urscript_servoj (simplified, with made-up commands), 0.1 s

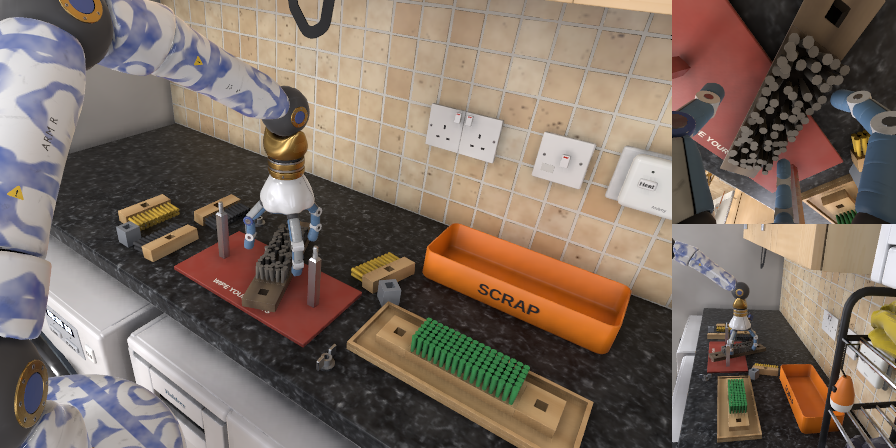R joints -43 46 -44 90 35 57 55, 564 119 46, 2 -2 -100, 41 -91 3, 115, tips 0 -74 147, 52 30 145, -54 31 145. Torso joints 572. Base. Camera 25 -342 526, 71 48 -51, 59 -81 6
servoj([-0.7463, 0.8052, -0.7603, 1.5743, 0.6091, 0.9916, 0.9631])
rq_move(49)
set_thumb([0.000, -0.074, 0.147])
set_index([0.052, 0.030, 0.145])
set_middle([-0.054, 0.031, 0.145])
set_torso([0.572])
set_base([0.000, 0.000, 0.0000])

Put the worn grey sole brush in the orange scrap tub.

servoj([-0.7375, 0.8048, -0.7528, 1.5745, 0.6163, 0.9919, 0.9539])
rq_move(64)
set_thumb([0.000, -0.069, 0.147])
set_index([0.049, 0.028, 0.147])
set_middle([-0.049, 0.029, 0.147])
set_base([0.000, 0.000, -0.0002])
